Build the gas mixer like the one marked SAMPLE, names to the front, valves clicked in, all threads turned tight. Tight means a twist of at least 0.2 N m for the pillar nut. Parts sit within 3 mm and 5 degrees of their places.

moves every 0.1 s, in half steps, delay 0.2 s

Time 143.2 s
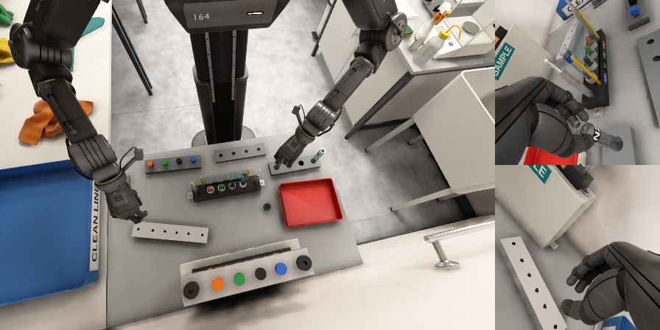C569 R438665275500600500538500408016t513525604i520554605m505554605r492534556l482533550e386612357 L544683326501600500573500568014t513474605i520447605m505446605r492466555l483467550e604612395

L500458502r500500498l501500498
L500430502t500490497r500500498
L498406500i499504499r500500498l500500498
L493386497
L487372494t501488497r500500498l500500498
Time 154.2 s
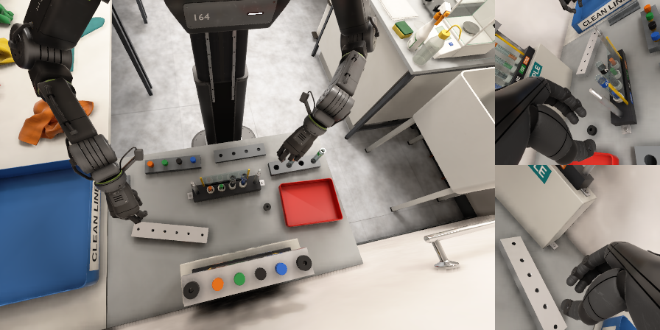C569 R438665275500600500538500408016t513525604i520554605m505554605r492534556l482533550e386613357 L542660319499600498573502568028t512481604i520441605m505440606r491466556l482468550e593622401

L502500502
hold
hold
L543500518
L588502536502500500500
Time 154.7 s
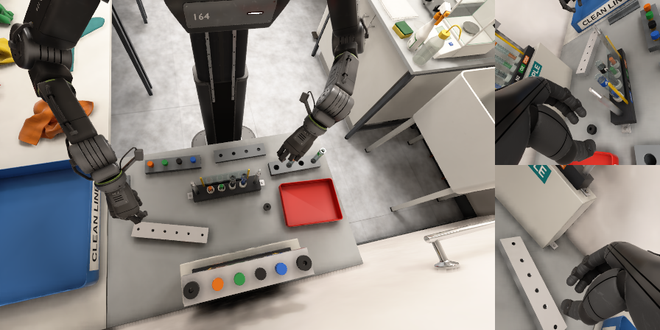C569 R439665274500600500538500408016t513525604i520554605m505554605r492534556l482533550e386612357 L543660319500600498573502568028t512481604i520441605m505440606r491466556l482468550e587625403

L624508549e570428563
L639514553502502500500e566422563
L639520551e555424557
L634524548e543430548
L615532542e527448535
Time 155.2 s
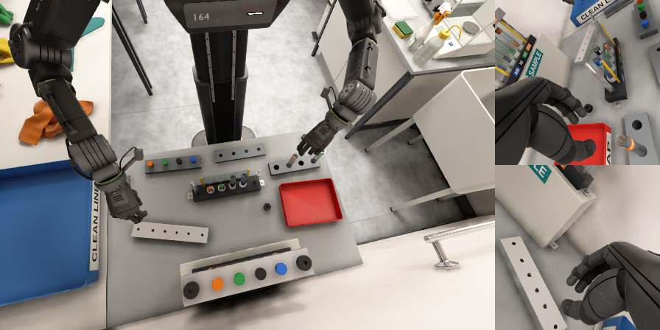C569 R439665275500600500538500408016t513525604i520554605m505554605r492534556l482533550e386613357 L561661326499600499573501568028t512481604i520441605m505440606r491466556l482468550e596616411

L592540533502500498500e513470522
L560548524e499494508
L532548514
L513536506
hold
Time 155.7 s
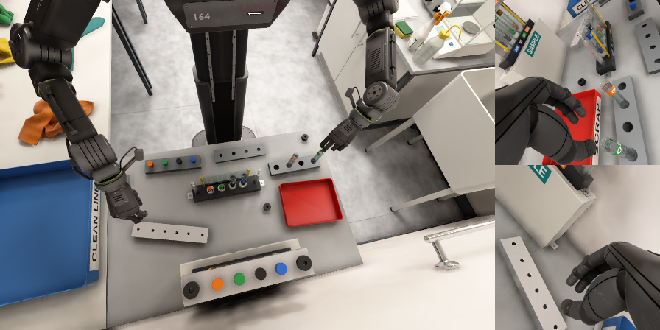C569 R439665275500600500538500408016t513525604i520554605m505554605r492534556l482533550e386613357 L581669333500600500574501568028t512481604i520441605m505440606r491466556l482468550e602606418

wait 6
L498500502
hold
hold
L498514502t501499500m500502499
L499530504t501494500i500503500m500504499r500500499l500499499
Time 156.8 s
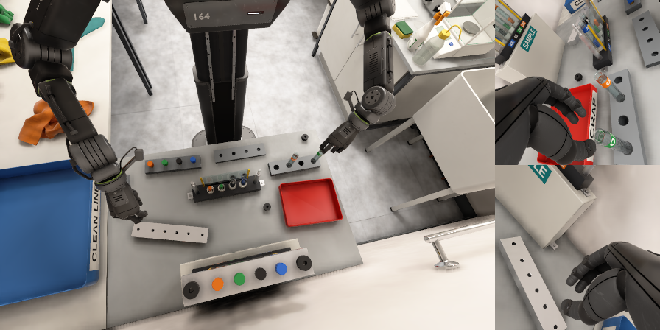C569 R439665275500600500538500408016t513525604i520554605m505554605r492534556l482533550e386612357 L582673334500600500574500568028t512481604i520441605m505440606r491466556l482468550e601608418

L499544504t500499500i500501500m500501500r501500500l501500500
L499548504t500495499i500503499m500503499r500500499l501500499
L500542502t500502500i500501500m500499500r500500501l500500501
L500534502i500500501
L500520502i500499501
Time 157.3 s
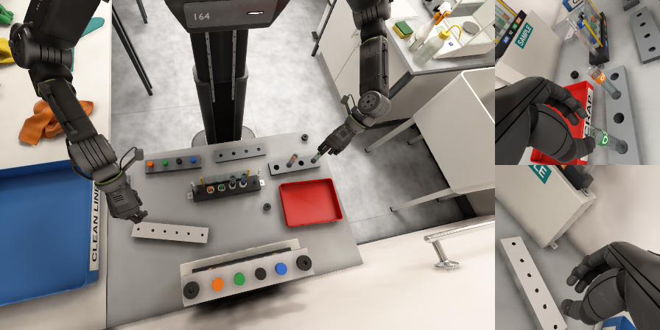C569 R439665275500600500538500408016t513525604i520554605m505554605r492534556l482533550e386612357 L582678334500600500574500568022t513478604i520443605m505443605r492466555l482467550e599610417

hold
L498502502
hold
hold
Lt500496501i500506500m500504501
hold
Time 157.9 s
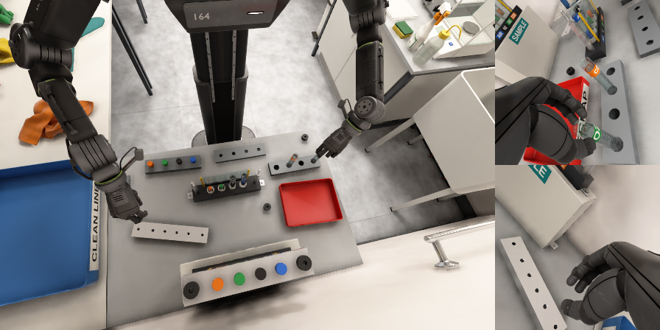C569 R439665275500600500538500408016t513525604i520554605m505554605r492534556l482533550e386612357 L582683334500600500574500568024t513479604i520442606m505442605r492466556l482467550e597612416

Lt500495500i500506499m500505500
Lt500494500i500507500m500506500
Lt500498500i500506500m500506500
Lt500497499i500501499m500502499r500500499
Lt501490496i499501498m500503497r500500498l501500499
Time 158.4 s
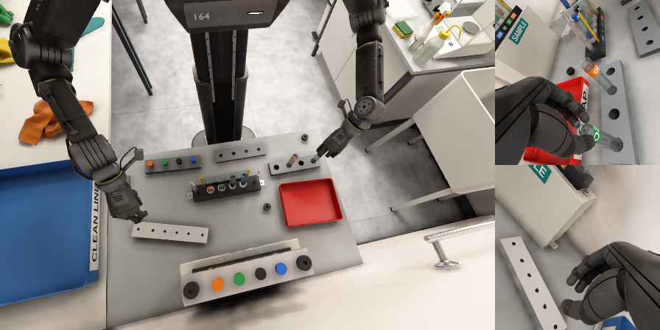C569 R439665275500600500538500408016t513525604i520554605m505554605r492534556l482533550e386612357 L582683334500600500574500568014t513475605i520450606m505447606r492466556l482467550e597612416

Lt501483495i499503498m500505497r500500497l501500498
L500488502t501483495i499506498m499507497
L500468502t501486496r500500497l501500498
L493440497m499509496l501500498
L484412490r500500498
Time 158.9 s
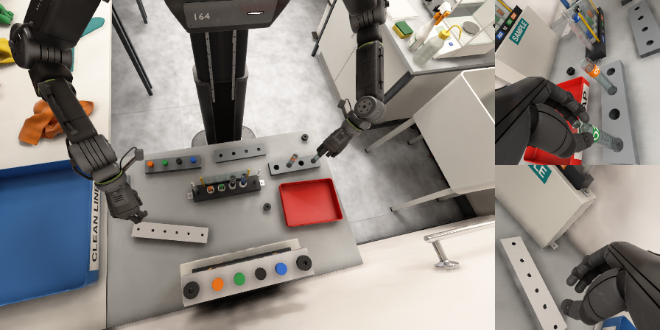C569 R439665275500600500538500408016t513525604i520554605m505554605r492534556l482533550e386612357 L582682334500600500574500568012t513473604i520450605m505447606r492466553l482467549e597612416

L462404473r500500498l500500498
L434414451
L410432432t500487496i498506498r500500498l500500498
L395448418500500502500e477558421
L389456415e463570408
